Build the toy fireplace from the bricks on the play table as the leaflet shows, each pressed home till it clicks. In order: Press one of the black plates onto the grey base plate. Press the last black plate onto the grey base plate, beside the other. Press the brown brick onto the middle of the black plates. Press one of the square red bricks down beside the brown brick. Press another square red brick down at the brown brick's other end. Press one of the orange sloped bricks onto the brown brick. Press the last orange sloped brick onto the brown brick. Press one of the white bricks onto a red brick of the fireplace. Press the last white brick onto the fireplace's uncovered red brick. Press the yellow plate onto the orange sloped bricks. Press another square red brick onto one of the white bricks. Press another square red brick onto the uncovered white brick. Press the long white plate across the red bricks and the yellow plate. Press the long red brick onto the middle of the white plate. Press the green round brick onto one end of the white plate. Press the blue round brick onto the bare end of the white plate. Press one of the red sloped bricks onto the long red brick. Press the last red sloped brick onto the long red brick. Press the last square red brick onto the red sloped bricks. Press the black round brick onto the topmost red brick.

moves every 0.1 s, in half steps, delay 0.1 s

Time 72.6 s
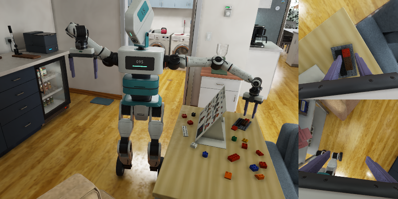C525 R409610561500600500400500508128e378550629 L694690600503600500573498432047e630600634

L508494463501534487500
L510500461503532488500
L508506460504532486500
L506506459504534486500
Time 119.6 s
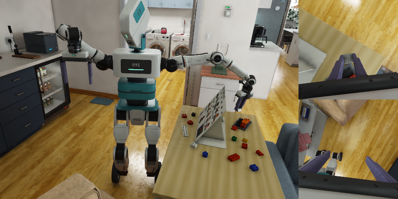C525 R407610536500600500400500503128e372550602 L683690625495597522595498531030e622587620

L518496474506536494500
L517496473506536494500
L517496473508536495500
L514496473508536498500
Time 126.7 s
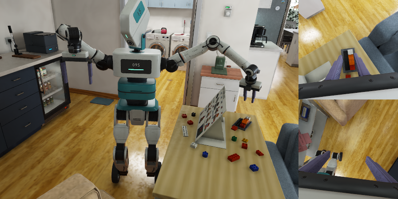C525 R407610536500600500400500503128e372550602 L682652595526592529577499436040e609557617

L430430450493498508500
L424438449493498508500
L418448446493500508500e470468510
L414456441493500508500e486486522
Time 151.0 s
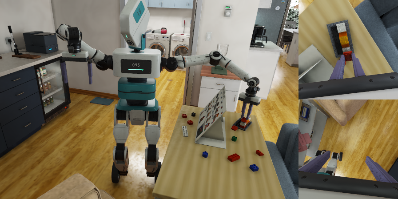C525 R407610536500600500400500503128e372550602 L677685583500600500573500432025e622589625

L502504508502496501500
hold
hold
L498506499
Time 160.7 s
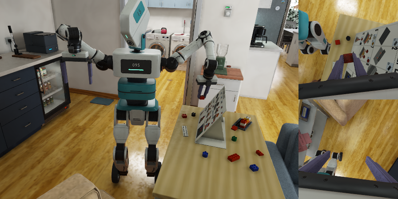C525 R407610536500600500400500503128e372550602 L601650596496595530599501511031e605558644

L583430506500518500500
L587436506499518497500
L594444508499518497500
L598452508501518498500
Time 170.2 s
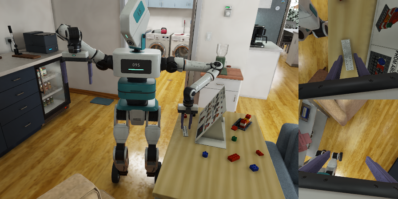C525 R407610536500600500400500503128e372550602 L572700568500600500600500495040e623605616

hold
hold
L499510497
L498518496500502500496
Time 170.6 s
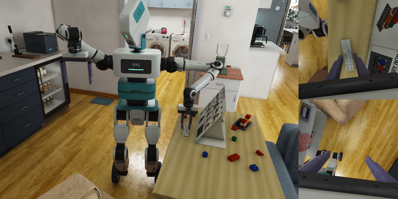C525 R407610536500600500400500503128e372550602 L572701568500600500600500495040e623607616

L497518498
L498512499e495536511
Le497518505
hold
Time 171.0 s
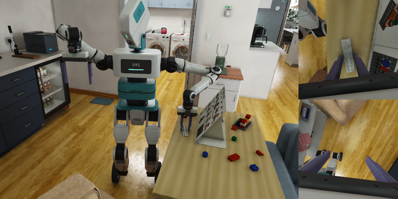C525 R407610536500600500400500503128e372550602 L571703567500600500600500494036e622614618

hold
L500500500500500500464
hold
hold
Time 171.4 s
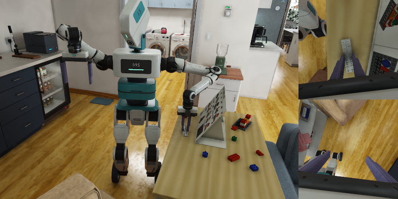C525 R407610536500600500400500503128e372550602 L571703567500600500600500494025e622615619

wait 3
L505470499500502500500
L508440498500504500500e503360460
L512416496502508501500e489332468
L520402494502508501500e477344500
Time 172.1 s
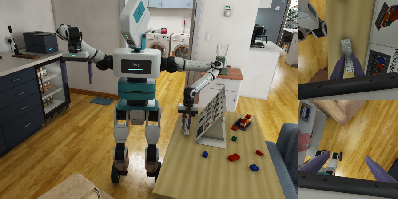C525 R407610536500600500400500503128e372550602 L572697567500600500600499492025e623600614

L527396493500508500500e468370530
L530396493500510500500
L535398496502510501500
L543402498502510501500
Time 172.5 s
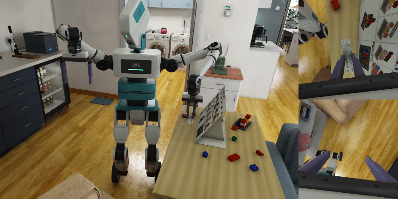C525 R407610537500600500400500503128e372551602 L578675565500600499599500485025e616571619

L553408504502510501500
L562414510503510499500
L572420513501510498500
L577426516501510498500
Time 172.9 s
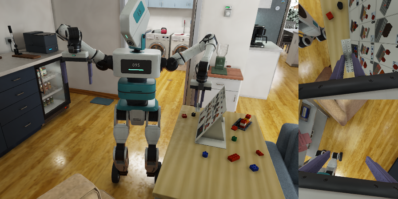C525 R407610536500600500400500503128e372550602 L589654566500600500598500478025e611561634

L582432519500510500500
L585436521501510498500
L587440523501510498500
L589444524503510499500
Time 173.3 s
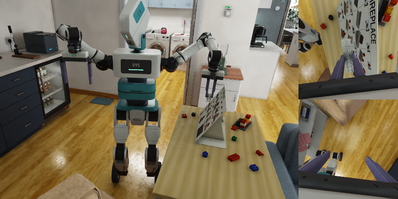C525 R407610536500600500400500503128e372551602 L607638570499600499596500471025e607561645

L590448525501510498500
L591450527501510498500
L593452528501510498500
L596456528501510498500e503494488
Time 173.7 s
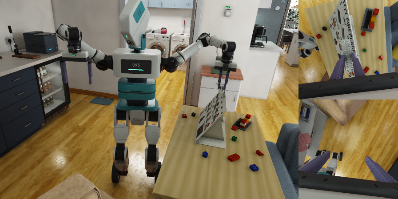C525 R407610536500600500400500503128e372551602 L627626576499600499593501464025e607562648

L598462527501508498500e503490480
L599470530501508498500
L601484531502510497500
L603502530502510497500
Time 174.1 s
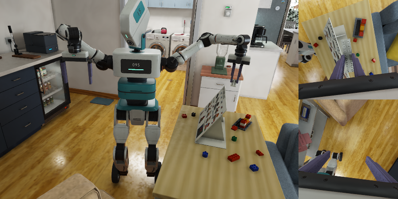C525 R407610536500600500400500503128e372550602 L648617582498600499591501458025e608562644

L598526527501510498500
L592546526501510498500
L580568523502510497500
L566584519500510496500
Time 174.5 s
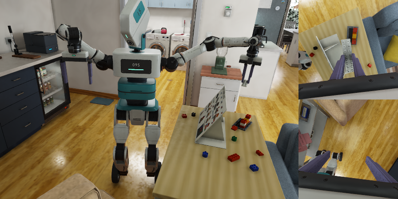C525 R407610536500600500400500503128e372550602 L671623589498600500587501450025e615571635

L551596512499510497500
L539602510501510498500
L529606506501510498500
L523606505501510498500
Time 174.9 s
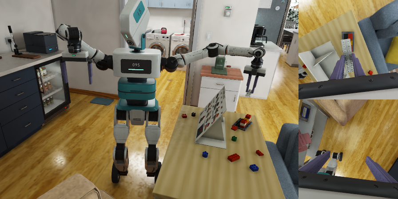C525 R407610536500600500400500503128e372550602 L681642592499600500583501445025e619578633

L516606505501510498500
L512606503501508498500
L510604503500508500500
L506598501500510500500
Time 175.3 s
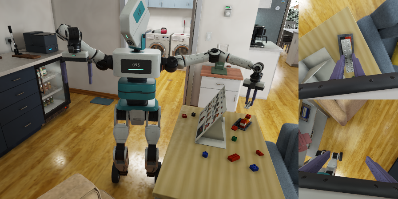C525 R407610536500600500400500503128e372550602 L685665593500600500579500439025e621587631

L504578500
L502554501501504498500
L502528501
hold
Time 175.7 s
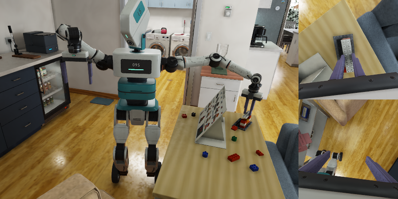C525 R407610536500600500400500503128e372550602 L686683593500600500576501435025e623593627

hold
hold
hold
L499508502500502500500
L497514501501502498500
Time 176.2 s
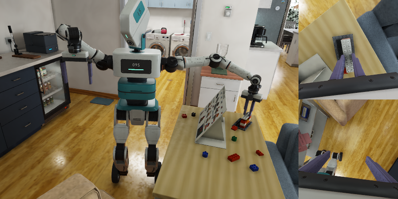C525 R407610536500600500400500503128e372550602 L686684593500600500575500434025e623594627

L498514499
L500510500
hold
hold
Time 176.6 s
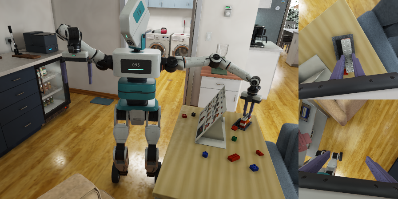C525 R407610536500600500400500503128e372550602 L685686593501600501575500434025e623594627

L500520500
L500536500
L500544500
L501548498
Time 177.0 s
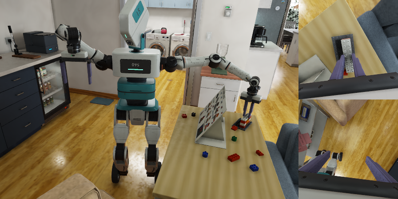C525 R406610537500600500400500503128e372550602 L685688593501600499575499434025e623595626

L500544500
L500540500
L500522500
L500504500
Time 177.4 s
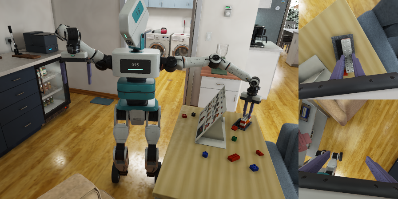C525 R406610537500600500400500503128e372550602 L686688593501600500575499434025e623595625

L500500500
L500498500
hold
hold
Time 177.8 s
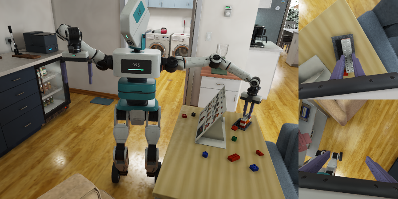C525 R407610536500600500400500503128e372550602 L686687593501600501575500434025e623595626

hold
hold
L498500499500500500522
hold
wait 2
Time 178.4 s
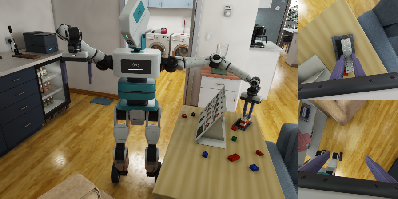C525 R407610536500600500400500503128e372550602 L685687593501600501575500434046e623594626

hold
hold
L500500500
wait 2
L495478492500502500500
L488458481500504500500
L472462457500506500500
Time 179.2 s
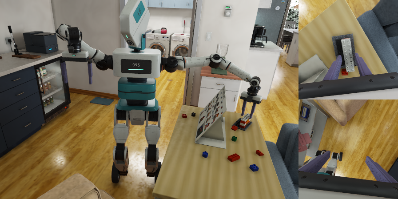C525 R407610536500600500400500503128e372550602 L685686592500600501575500433047e623594627

L457482432500508500493
L451506419500508500500
L449522418499508502500
L450532420499508502500
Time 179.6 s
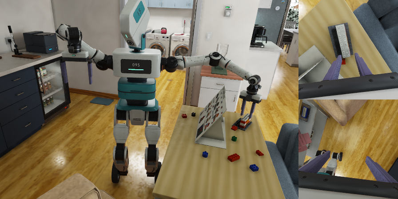C525 R407610536500600500400500503128e372550602 L677681579501600501571500429046e622592627

L455536428500508500500
L467536447500506500500
L480532467499504502500
L493520484
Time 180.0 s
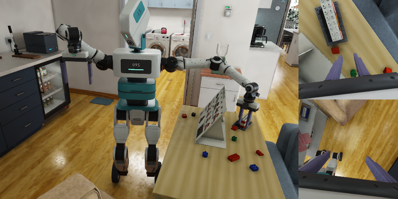C525 R407610536500600500400500503128e372550602 L667689564500600501567501426040e623598620

hold
L500500500
hold
hold
hold
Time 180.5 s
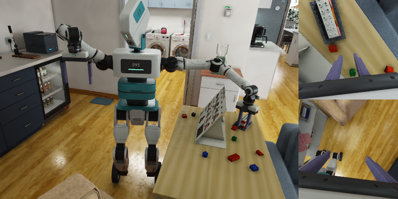C525 R407610536500600500400500503128e372550602 L666691562500600501566501425040e623600619

B500500495
B500500481
L498500499 B500500464
R497500501 L498500496501502498500 B500500456
